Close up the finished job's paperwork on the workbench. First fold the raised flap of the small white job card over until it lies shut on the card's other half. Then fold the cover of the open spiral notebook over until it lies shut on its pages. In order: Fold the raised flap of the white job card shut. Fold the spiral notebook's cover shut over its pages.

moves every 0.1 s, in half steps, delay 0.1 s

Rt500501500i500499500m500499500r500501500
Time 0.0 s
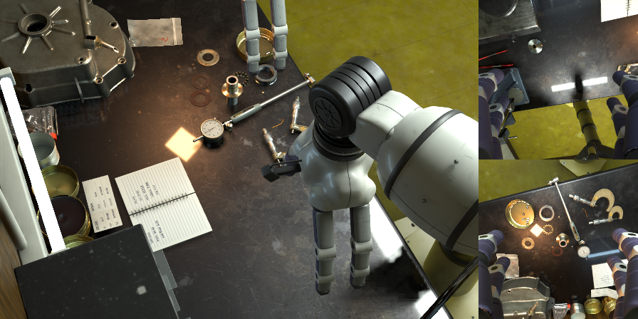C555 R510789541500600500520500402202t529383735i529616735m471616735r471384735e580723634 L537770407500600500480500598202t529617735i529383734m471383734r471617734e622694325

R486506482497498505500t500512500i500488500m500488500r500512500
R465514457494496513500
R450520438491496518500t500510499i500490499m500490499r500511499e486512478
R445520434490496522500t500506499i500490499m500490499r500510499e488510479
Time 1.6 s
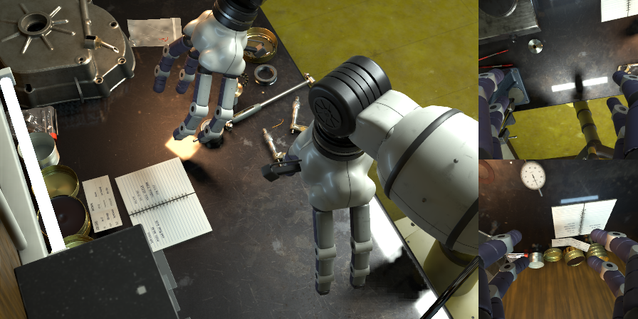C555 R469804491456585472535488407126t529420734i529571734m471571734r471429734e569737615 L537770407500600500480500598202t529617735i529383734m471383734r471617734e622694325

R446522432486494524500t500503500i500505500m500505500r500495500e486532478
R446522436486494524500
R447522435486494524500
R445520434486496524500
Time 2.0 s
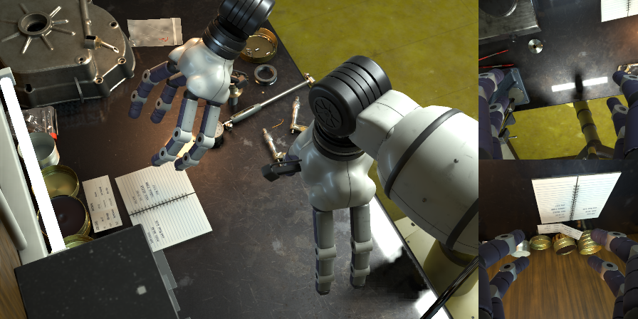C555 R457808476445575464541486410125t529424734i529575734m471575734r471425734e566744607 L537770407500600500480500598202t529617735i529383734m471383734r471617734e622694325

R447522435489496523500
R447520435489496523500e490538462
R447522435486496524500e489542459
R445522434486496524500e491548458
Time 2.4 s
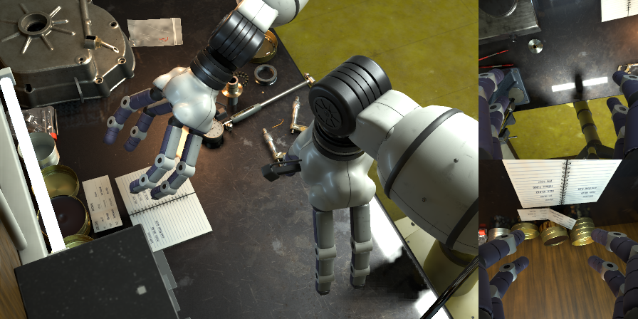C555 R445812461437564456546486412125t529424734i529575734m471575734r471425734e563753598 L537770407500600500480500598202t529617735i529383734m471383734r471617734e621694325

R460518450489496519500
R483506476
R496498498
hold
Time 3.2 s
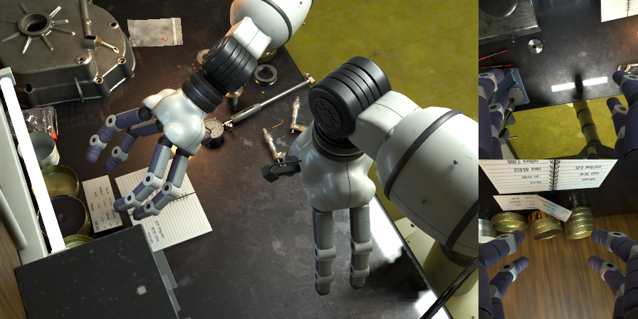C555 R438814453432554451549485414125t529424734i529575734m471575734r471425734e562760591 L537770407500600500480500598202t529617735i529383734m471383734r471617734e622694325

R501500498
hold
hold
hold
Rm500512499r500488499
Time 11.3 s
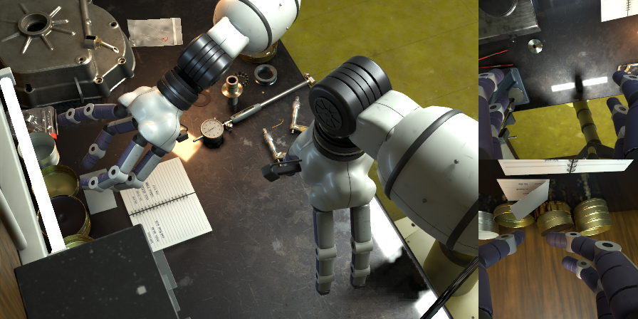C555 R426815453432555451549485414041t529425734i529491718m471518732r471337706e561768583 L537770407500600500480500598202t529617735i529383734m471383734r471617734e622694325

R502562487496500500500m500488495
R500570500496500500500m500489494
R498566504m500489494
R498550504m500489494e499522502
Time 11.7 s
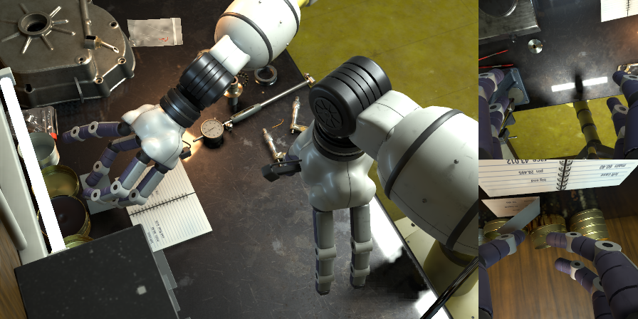C555 R427826450432554450549482415041t529425734i529491718m471503726r471337706e561775581 L537770407500600500480500598202t529617735i529383734m471383734r471617734e622694325

R502536501m500489494
R502520501m500490493
R502512501m500490493
R500506500m500492494
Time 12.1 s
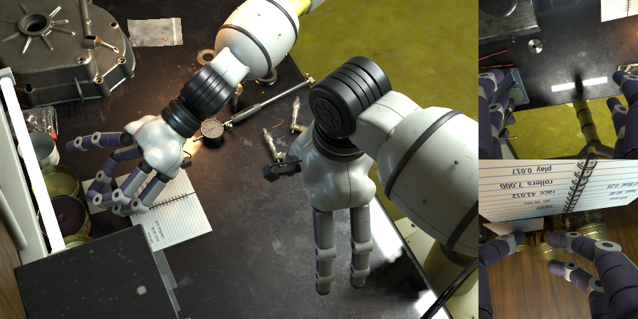C555 R427834450432553449549482415041t529425734i529491718m471489718r471337706e561779581 L537770407500600500480500598202t529617735i529383734m471383734r471617734e622694325

R500502500m500494494
R509482500503500499500m500496495
R520458501504500500500m500497496
R520458501504500500500m500497496
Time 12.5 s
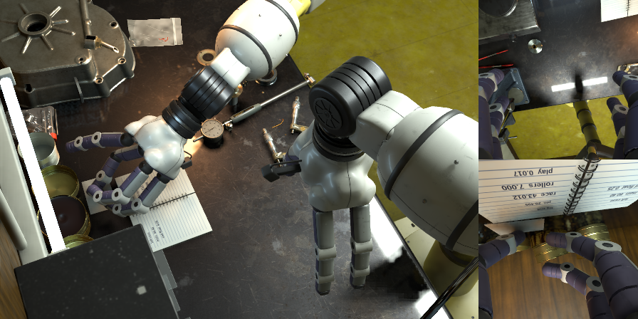C555 R428833450432554450550483415041t529425734i529491718m471481710r471337706e561778582 L537770407500600500480500598202t529617735i529383734m471383734r471617734e622694325

R509482500503500499500m500498496
Rm500498496
Rm500498496
R503500499m500498496
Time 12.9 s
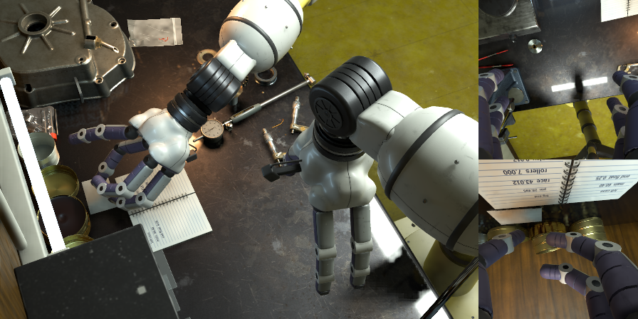C555 R430828451432554452549485414041t529424734i529491718m471478705r471337706e561774583 L537770407500600500480500598202t529617735i529383734m471383734r471617734e622694325

Rm500499496
Rt500493502i500496496m500499496
Rt500486499m500499496
Rt500481496i500496496m500498496
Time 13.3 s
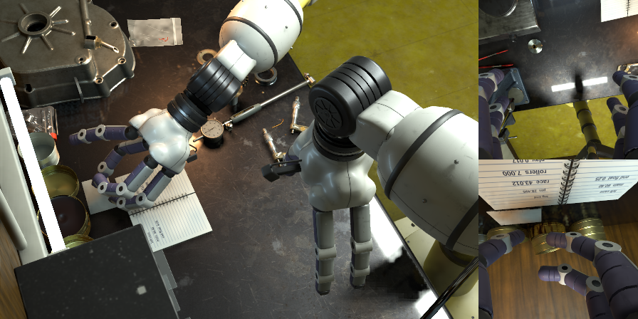C555 R430828450432554451549485414042t529422735i529491717m471476700r471337706e561774583 L537770407500600500480500598202t529617735i529383734m471383734r471617734e622694325

Rt500481496m500498496
Rt500481495m500499496
Rt500484495m500499496
Rt500487496m500499496
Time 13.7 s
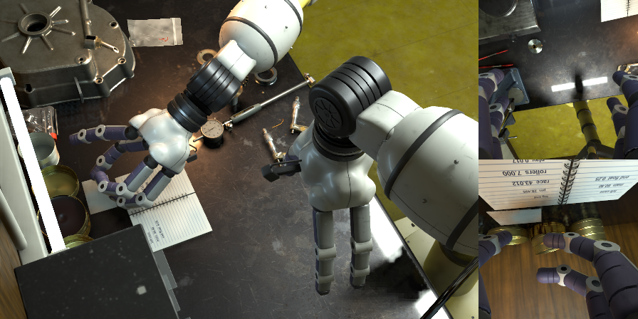C555 R430828450432554451549485414063t529398731i529487713m471474695r471337706e561774583 L537770407500600500480500598202t529617735i529383734m471383734r471617734e622694325

hold
Rt500496499i500500499
Rt500496499
hold
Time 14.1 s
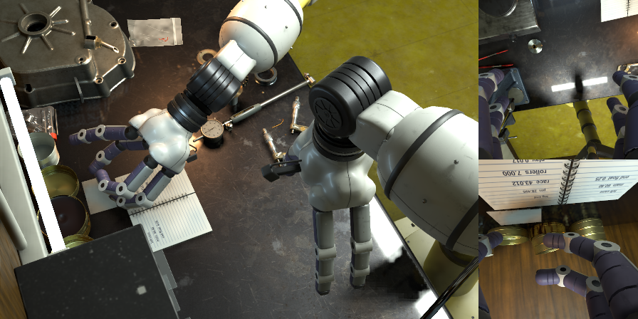C555 R430828450432554451549485414076t529385727i529487713m471473691r471337706e561774583 L537770407500600500480500598202t529617735i529383734m471383734r471617734e622694325

Rt500497500
Rt500498500
R509498495502500501500t500497500
R529492485505496498500t500497500
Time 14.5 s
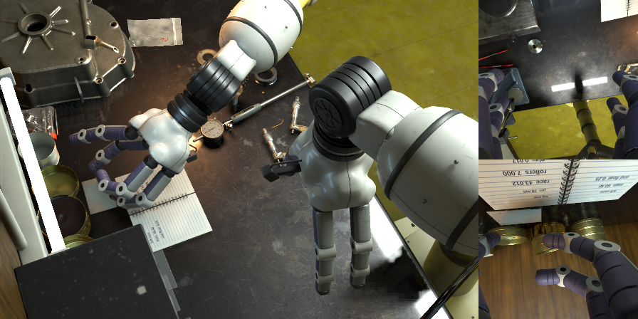C555 R430828450432554451549485414080t529381726i529487712m471473691r471337706e561774583 L537770407500600500480500598202t529617735i529383734m471383734r471617734e622694325

R549488477508492497500t500497499
R557486474509492495500t500496499e501466503
R558488472509492495500
R556488471512492494500t500497499
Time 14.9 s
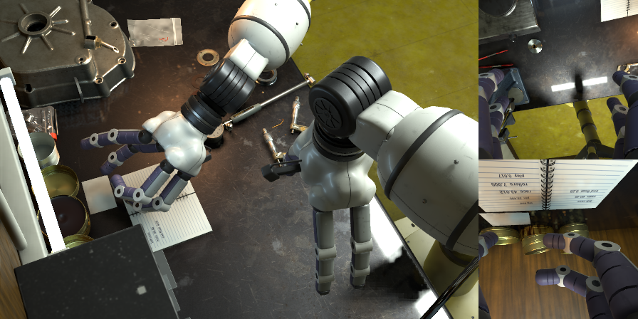C555 R441825446435558451553489416085t529376725i529487712m471473691r471337706e561770584 L537770407500600500480500598202t529617735i529383734m471383734r471617734e622694325

R556492471512490494500t500497499
R556492471509490495500
R558498472509492495500t500498500
R558504472510492494500t500498500e503480488
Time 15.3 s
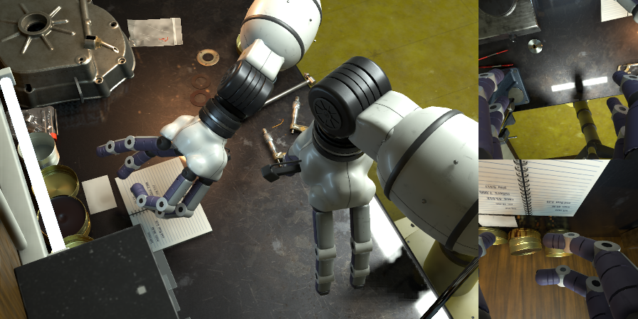C555 R453824440439562452558494419088t529373724i529487712m471473691r471337706e562765584 L537770407500600500480500598202t529617735i529383734m471383734r471617734e621694325

R556506471510492494500t500498500e503478484
R558508472509492495500t500497499e502482486
R559512471509492495500t500497499e502490486
R555516473509492495500t500497499e502492486
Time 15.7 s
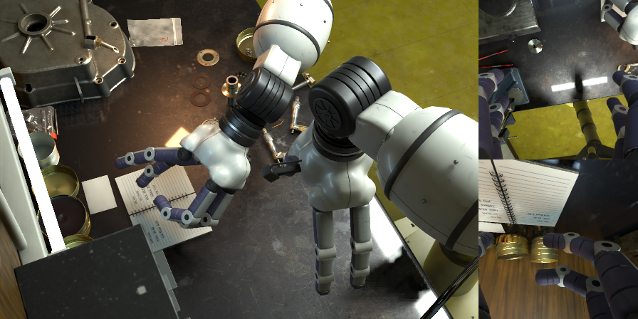C555 R466826434443567453562497421092t529369724i529487712m471473691r471337706e562761582 L537770407500600500480500598202t529617735i529383734m471383734r471617734e622694325

R556516471509492495500t500497499e503490484
R555516473507492495500t500497499e502494486
R547512476506494496500t500497499e502496486
R524506487504496497500t500497499e501498489
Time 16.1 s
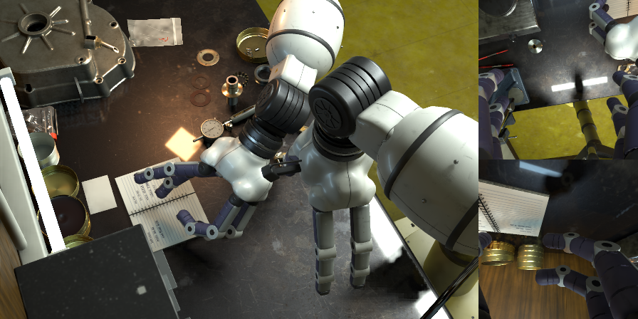C555 R478829429447571454566500425095t529366723i529487712m471473691r471337706e563759578 L537770407500600500480500598202t529617735i529383734m471383734r471617734e621694325

Rt500497499
Rt500497499
R499502502t500497499
Rt500497499
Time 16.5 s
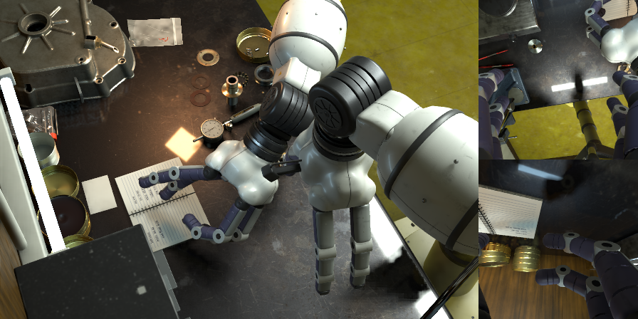C555 R480830428448572454567500425099t529362721i529487712m471473691r471337706e563759577 L537770407500600500480500598202t529617735i529383734m471383734r471617734e621694325

hold
R499500502t500498500
Rt500498500
Rt500497499
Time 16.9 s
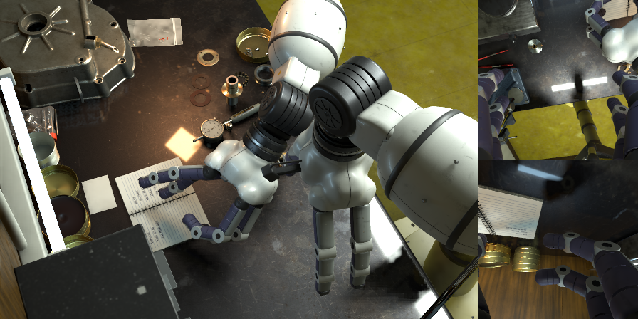C555 R480830428448572454567500425103t529358721i529487712m471473691r471337706e563759577 L537770407500600500480500598202t529617735i529383734m471383734r471617734e622694325

Rt500495498
Rt500495497
R500502500t500495497
R498526499t500494497
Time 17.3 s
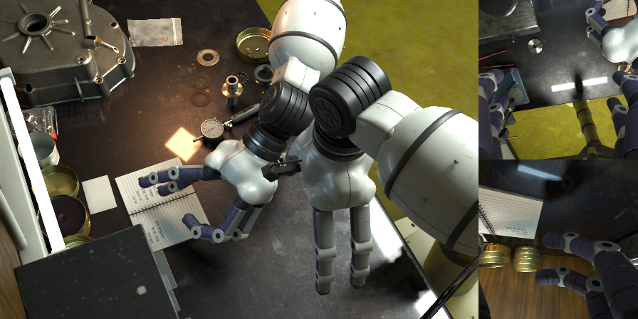C555 R480830428448572454567500425108t529353718i529487712m471473691r471337706e563759578 L537770407500600500480500598202t529617735i529383734m471383734r471617734e622694325

R496556498t500496498
R496562498t500495497
R496546503t500493495e498518499
R498524508e499506506
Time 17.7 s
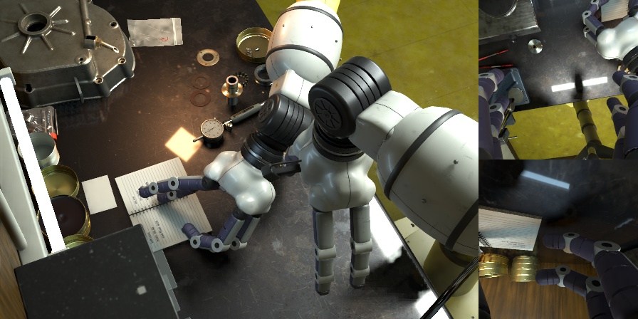C555 R479840428448572454567500426116t529345714i529487712m471473691r471337706e562764577 L537770407500600500480500598202t529617735i529383734m471383734r471617734e622694325

R497512512t501494495
R493508514t501493494
R494506513t502494495
R498504508i500500502
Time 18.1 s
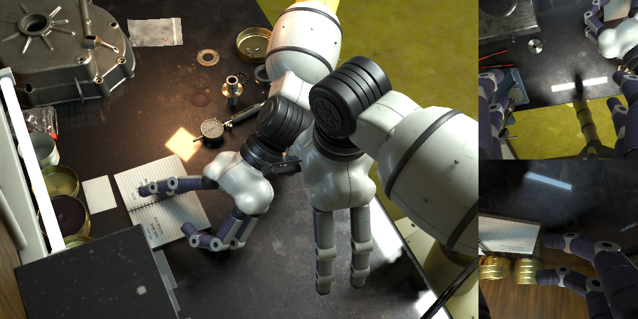C555 R478842430448572454567501426124t530336706i529486711m471473691r471337706e562765578 L537770407500600500480500598202t529617735i529383734m471383734r471617734e622694325

R498504504t500498498i500501503
Rt499497497
Rt499497498
Rt499516514
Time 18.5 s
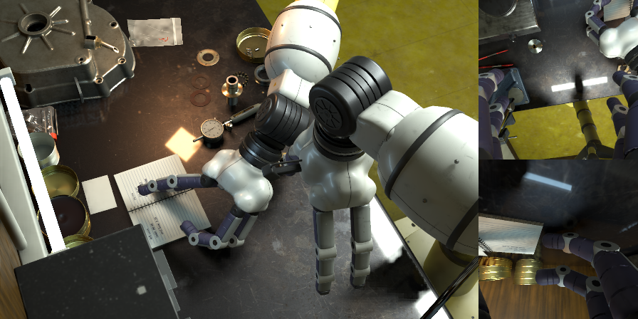C555 R478842430448572454567500425128t530332703i529486712m471473691r471337706e562765579 L537770407500600500480500598202t529617735i529383734m471383734r471617734e622694325

Rt500521518i500494494
Rt500522517i500492493
Rt501523516i500493494
Rt502523515
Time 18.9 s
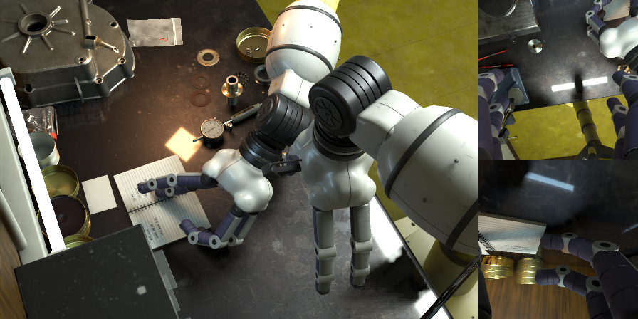C555 R478842431447572455566502425111t529347716i529483710m471473691r471337706e562764579 L537770407500600500480500598202t529617735i529383734m471383734r471617734e621694325

Rt503523515i500494495
Rt504524514
Rt504524514
hold
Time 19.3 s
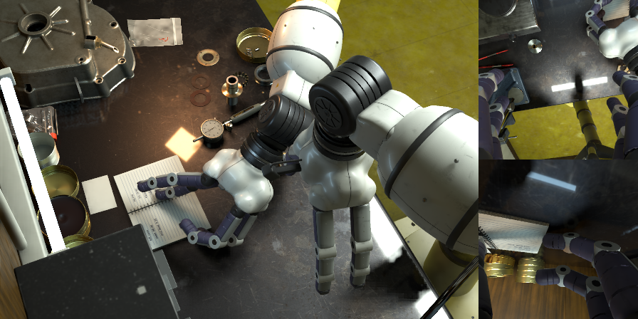C555 R477842432446572457566504425108t530353721i529487712m471473691r471337706e562764578 L537770407500600500480500598202t529617735i529383734m471383734r471617734e621694325

Rt503520512i500488491
R505510494492498494500
hold
hold
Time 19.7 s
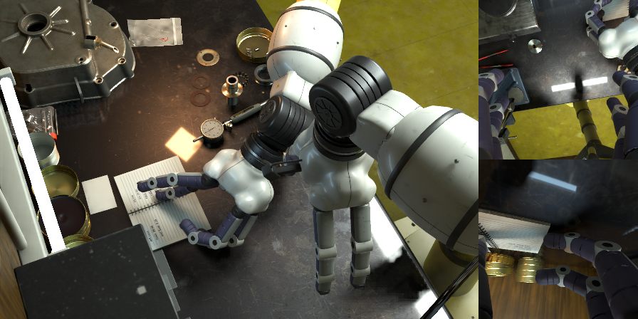C555 R478842431446572457566505425108t531354721i529488713m471473691r471337706e562763577 L537770407500600500480500598202t529617735i529383734m471383734r471617734e622694325

R500498500481498489500
R497488505473498487500
R497484512469498485500
R497486510470498483500
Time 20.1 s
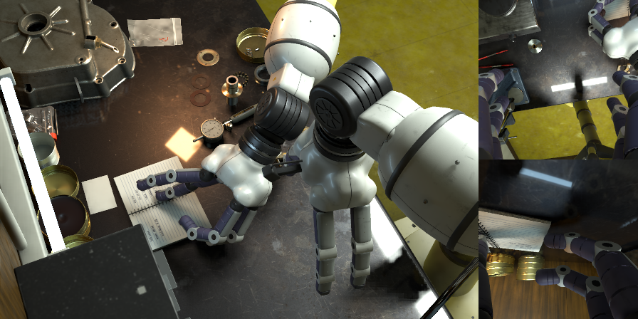C555 R477838432448570451566498425107t531356723i529489714m471473691r471337706e562765581 L537770407500600500480500598202t529617735i529383734m471383734r471617734e622694325

R497486507470498483500
R497488507471498486500
R495488511471498486500
R496488513469498485500
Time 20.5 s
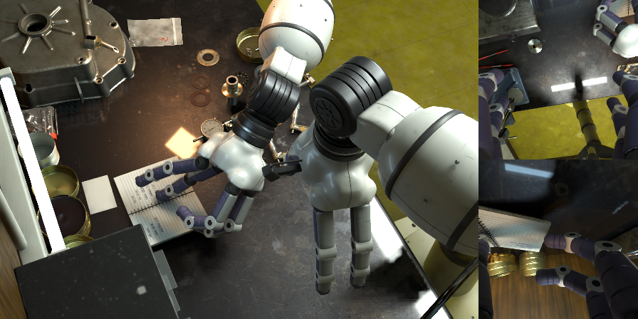C555 R477833434452566442566484426105t531358724i529489714m471473691r471337706e561768590 L537770407500600500480500598202t529617735i529383734m471383734r471617734e622694325

R495488515468496484500
R495488515468496484500
R493490514469496485500e505552554
R494492513469496485500
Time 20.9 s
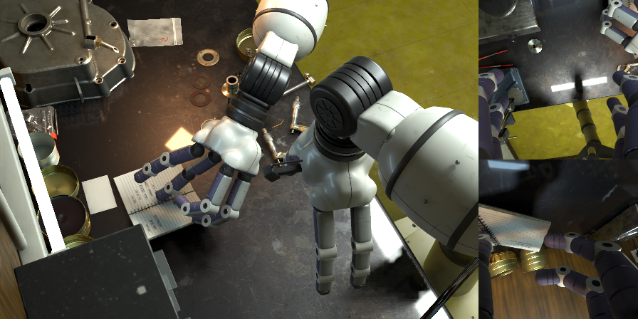C555 R476827436455559433564469430101t531362726i529488713m471473691r471337706e561774599 L537770407500600500480500598202t529617735i529383734m471383734r471617734e622694325

R493492514469496485500
R494494517469496485500
R493494519469496485500t502510505
R493496519471496486500t502508504
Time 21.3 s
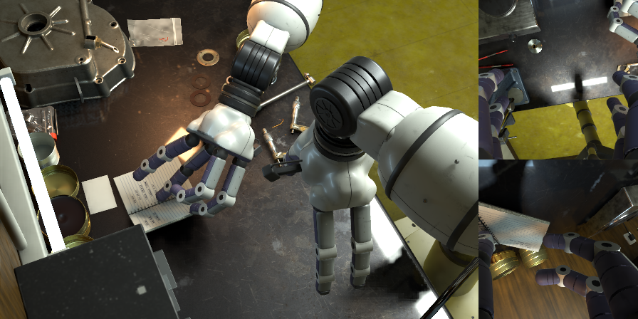C555 R474822440459552425562455435095t531366729i529487712m471473691r471337706e562779607 L537770407500600500480500598202t529617735i529383734m471383734r471617734e621694325

R492496521471496486500t502505503i500490492
R492496521471498486500t502502501
R491496522470498488500i500491493
R492498521472496489500
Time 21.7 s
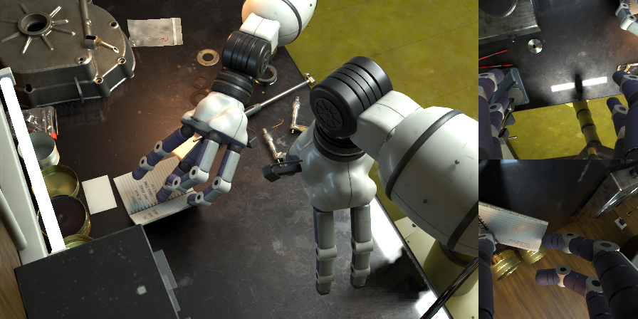C555 R473818443463543418558442443091t531368730i529485711m471473691r471337706e563787613 L537770407500600500480500598202t529617735i529383734m471383734r471617734e621694325

R492498521472496489500
R491498524472498489500
R487494531469498487500
R483492541465498485500t501500500
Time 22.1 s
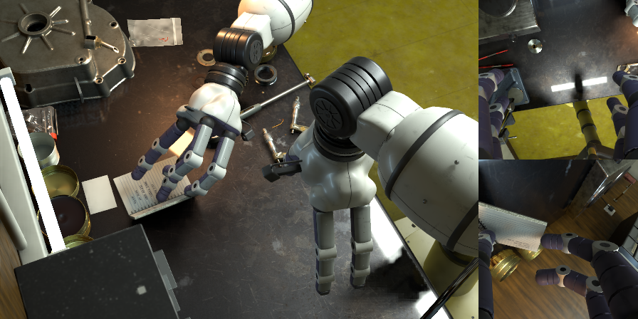C555 R471814448466532412555430454088t532370731i529483710m471473691r471337706e566799618 L537770407500600500480500598202t529617735i529383734m471383734r471617734e621694325

R481492544465498485500t501499500i500494495
R483494545469500487500e530594508
R483492541479500492500
R485492535i500495495
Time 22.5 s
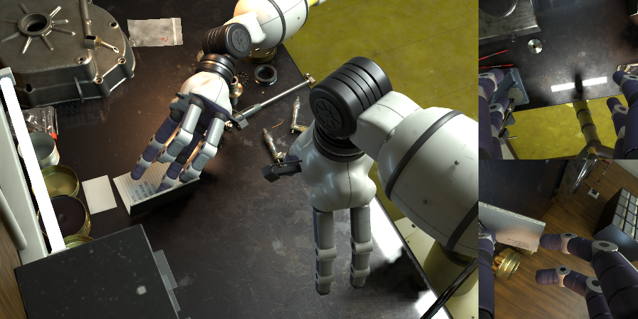C555 R467811456469516406547417470087t532370731i529482709m471473691r471337706e571817620 L537770407500600500480500598202t529617735i529383734m471383734r471617734e622694325

R486492533499500502500i500494495
R488494534503500504500i500495496
R486496533505500503500i500495496
R488500530507500503500i500495495
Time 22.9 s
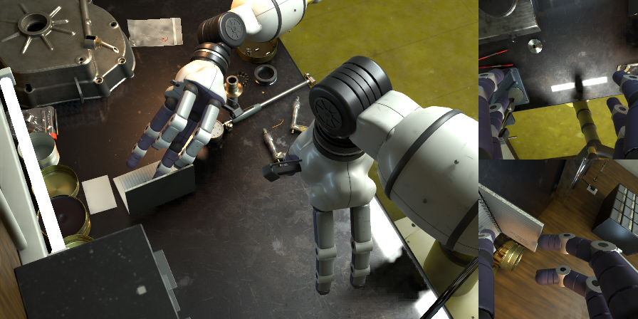C555 R464809463469516406548417470084t533369731i529479706m471473691r471337706e573820623 L537770407500600500480500598202t529617735i529383734m471383734r471617734e622694325

R491500518
Ri500496496
Ri500496496
Ri500496496
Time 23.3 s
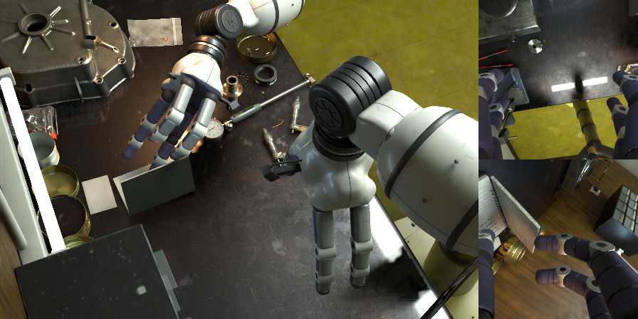C555 R463809467469518407549419468080t533369731i529475702m471473691r471337706e572818625 L537770407500600500480500598202t529617735i529383734m471383734r471617734e622694325

Ri500496496
hold
R501504503
R491508522502500501500
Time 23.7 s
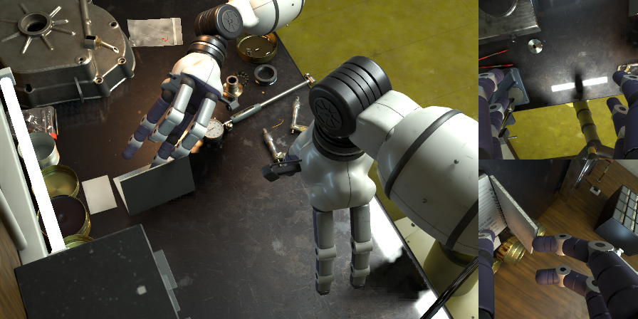C555 R462809467468518407549419468078t533369731i529472699m471473691r471337706e572818625 L537770407500600500480500598202t529617735i529383734m471383734r471617734e622694325

R484512543504500502500e506496520
R479510552504500502500
R480502546504500502500
R487502531504500500500
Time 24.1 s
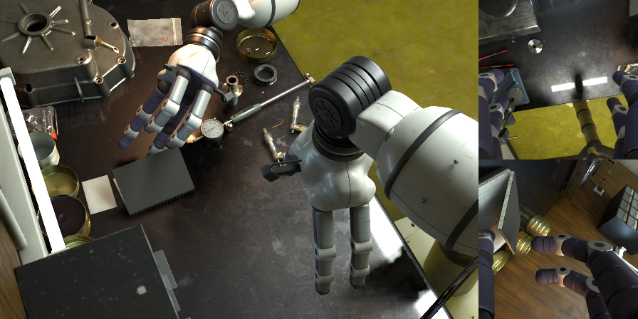C555 R459811475468520407550420466076t533369731i529471698m471473691r471337706e573817628 L537770407500600500480500598202t529617735i529383734m471383734r471617734e622694325

R492504516504500500500
R495504511505500503500
R495502511
R492496516504500502500
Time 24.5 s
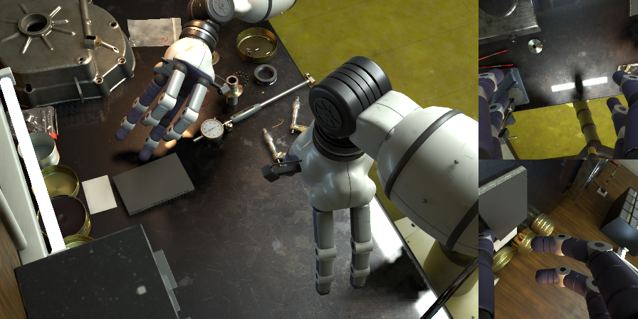C555 R457812479468522408551422464076t533369731i529471698m471473691r471337706e573816630 L537770407500600500480500598202t529617735i529383734m471383734r471617734e622694325

R491492518504500502500
R494492513504500502500
hold
hold
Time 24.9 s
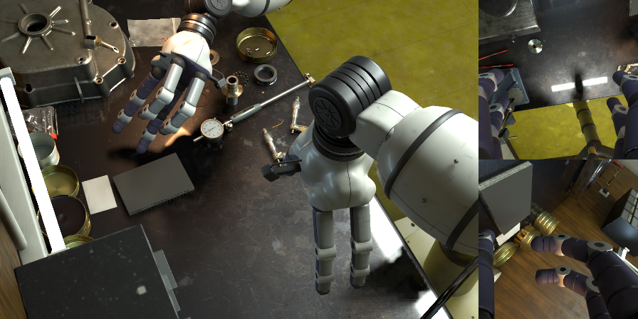C555 R456810482468524408552424462076t533369731i529471698m471473691r471337706e573815631 L537770407500600500480500598202t529617735i529383734m471383734r471617734e621694325

hold
R502478501504500502500t499511504i500533523m500533527r500539522
R504458500508500502500t497523504i500626538m500616547r500556528
R508462493515500505500t497510502i500631533m500623541r500540523e485432513
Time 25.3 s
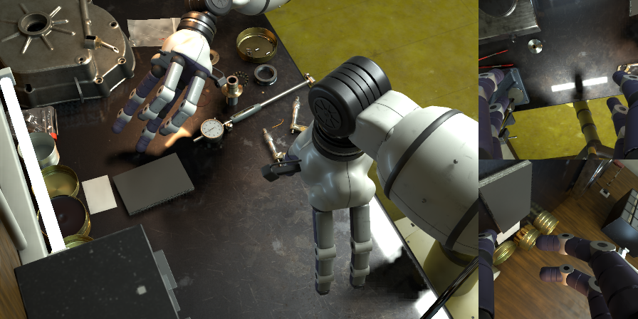C555 R456808482467525409553425461087t532376734i529489713m471490709r471358720e573813631 L537770407500600500480500598202t529617735i529383734m471383734r471617734e622694325

R511486486522502509500t498502499i500602508m500602511r500513508e484430510
R510502483524502509500i500544494m500547494r500500502e488434507
R513506482524500509500t500498500m500520495
R514504485524500509500
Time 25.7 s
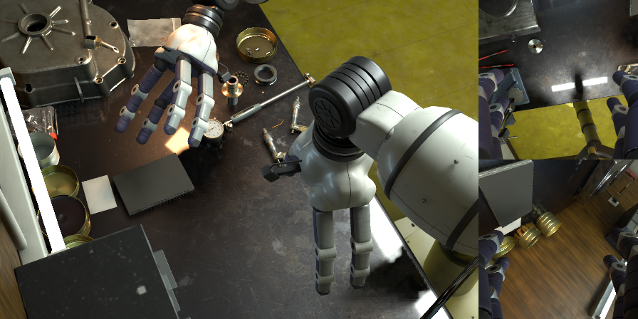C555 R458806479465536414557435450202t529383734i529614735m471612736r471383734e570800633 L537770407500600500480500598202t529617735i529383734m471383734r471617734e622694325

R515504483525500508500
R513506482525500508500t500501501
R514508480525498508500
R514508480522498509500t500502500
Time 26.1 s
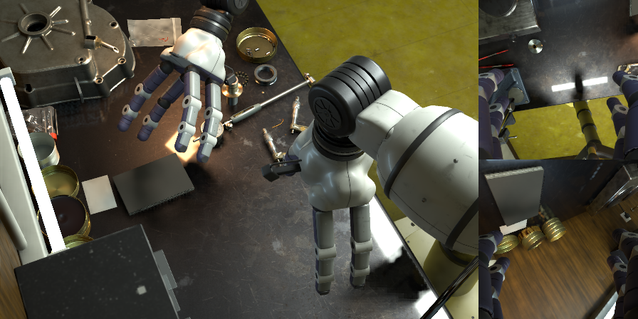C555 R461808476462548421561449439202t530382735i529616735m471616735r471383734e568788632 L537770407500600500480500598202t529617735i529383734m471383734r471617734e621694325

R513506482522500509500
R513508482524500509500
R513508482523500507500e492442476 Le503500499
R510504489516500503500
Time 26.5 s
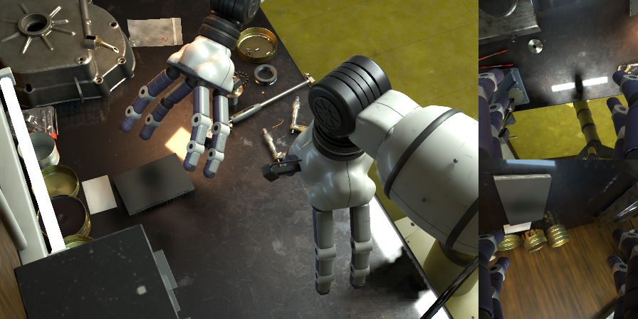C555 R464810472458557430564464432202t530384735i529616735m471616735r471383734e566778628 L537770407500600500480500598202t529617735i529383734m471383734r471617734e621694325

R503500499506500501500
hold
hold
hold
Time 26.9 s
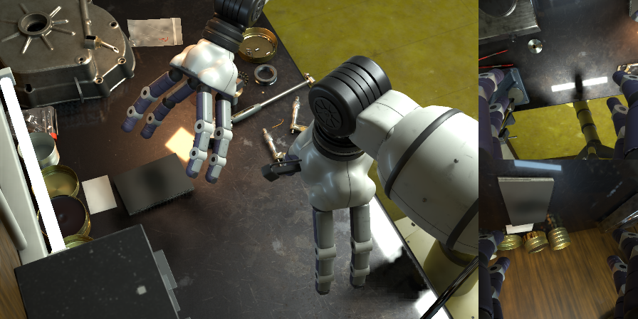C555 R464810472457560433565468431202t530384734i529616735m471616735r471383734e566772626 L537770407500600500480500598202t529617735i529383734m471383734r471617734e622694325

hold
R501498498
hold
R502498496
hold
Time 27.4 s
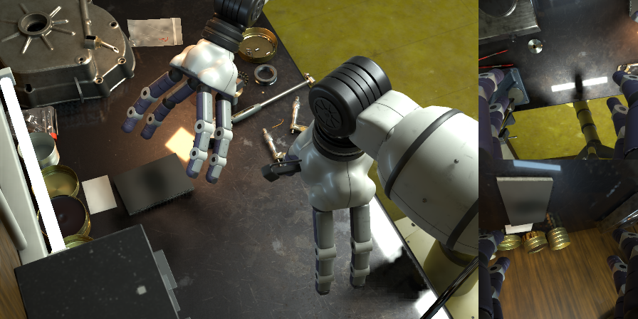C555 R465810472458560432565468431202t530384734i529616735m471616735r471383734e565772626 L537770407500600500480500598202t529617735i529383734m471383734r471617734e622694325

R500500500
hold
hold
hold
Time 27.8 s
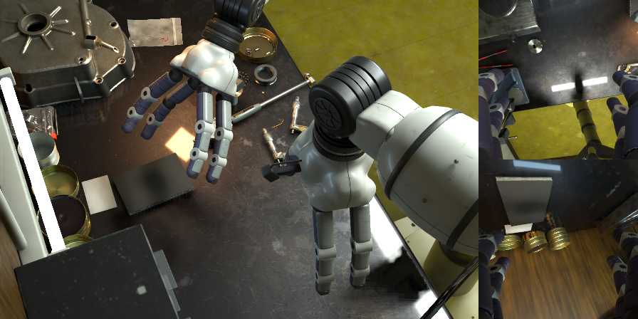C555 R465810472457560432565468431202t530384734i529616735m471616735r471383734e565772626 L537770407500600500480500598202t529617735i529383734m471383734r471617734e622694325

hold
hold
hold
hold
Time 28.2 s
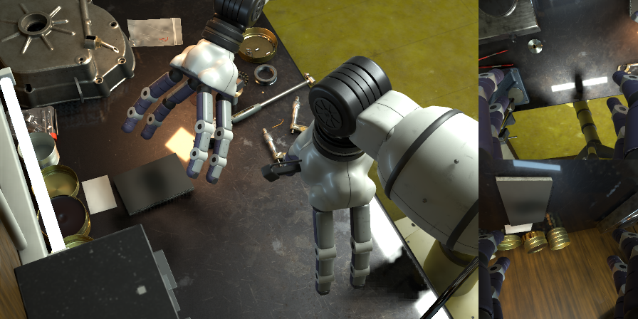C555 R465810472458560432565468431202t530384734i529616735m471616735r471383734e565772626 L537770407500600500480500598202t529617735i529383734m471383734r471617734e622694325

done
